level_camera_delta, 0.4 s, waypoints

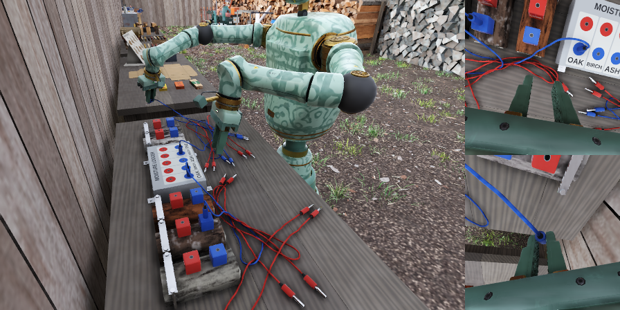R -379 417 1196, -27 93 23, -66 -1 -75, 12. L -41 376 675, -22 97 -8, -33 0 94, 28. Base. Camera 578, 0 51 86, 100 0 0

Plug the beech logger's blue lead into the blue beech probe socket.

R527469476472542479488 L502495495502500492500 B500500500
